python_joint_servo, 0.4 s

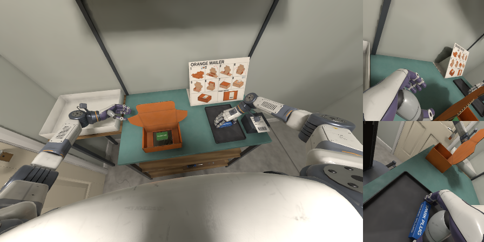R joints 46 54 -73 62 118 -64 -105, 488 -366 871, 0 0 -100, -5 100 0, 96, tips 15 -15 122, 21 106 124, 4 109 124, -13 109 120, -28 104 102. L joints 32 41 -36 57 126 -62 -16, 579 243 990, -26 -89 -38, -96 25 9, 50, tips 15 -14 124, 21 -79 126, 4 -80 125, -12 -80 122, -28 -82 109. Torso joints 870. Base. Head -9 57. Camera 119 -10 1568, 53 -8 -84, -15 -99 0
right.servo_j([0.804, 0.936, -1.278, 1.077, 2.058, -1.125, -1.832])
right.gripper.move(0.096)
right.move_thumb(0.015, -0.015, 0.122)
right.move_index(0.021, 0.106, 0.124)
right.move_middle(0.004, 0.109, 0.124)
right.move_ring(-0.013, 0.109, 0.120)
right.move_little(-0.028, 0.104, 0.102)
left.servo_j([0.555, 0.712, -0.623, 1.001, 2.196, -1.086, -0.281])
left.gripper.move(0.050)
left.move_thumb(0.015, -0.014, 0.124)
left.move_index(0.021, -0.079, 0.126)
left.move_middle(0.004, -0.080, 0.125)
left.move_ring(-0.012, -0.080, 0.122)
left.move_little(-0.028, -0.082, 0.109)
torso.move(0.870)
base.move(0.000, 0.000, 0.000)
head.move(-0.151, 1.001)

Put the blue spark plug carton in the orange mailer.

right.gripper.move(0.085)
right.move_thumb(0.015, -0.002, 0.124)
right.move_index(0.021, 0.104, 0.125)
right.move_middle(0.004, 0.097, 0.125)
right.move_ring(-0.013, 0.097, 0.122)
right.move_little(-0.028, 0.095, 0.107)
left.move_thumb(0.015, -0.014, 0.125)
left.move_middle(0.004, -0.079, 0.125)
head.move(-0.150, 1.000)
